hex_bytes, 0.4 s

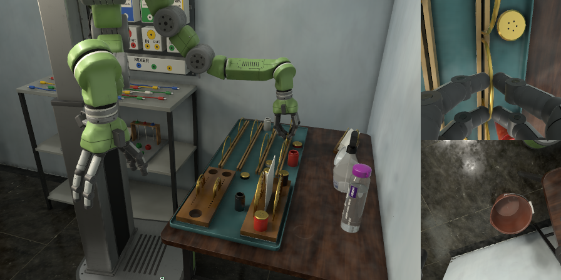R -210 424 644, 0 100 1, 61 0 79, 126, tips 18 -74 147, 18 74 147, -18 74 147, -18 -74 147. L 296 613 1267, 15 99 -6, 93 -16 -33, 0, tips 19 8 147, 18 -8 147, -18 -8 147, -18 8 148. Base. Camera 698, 0 45 89, 100 1 0

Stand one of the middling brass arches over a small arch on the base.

80080080080080080000080080080080080080080080080080080080080582F70B800800800FFF800800800800800800800800800800800800800800800
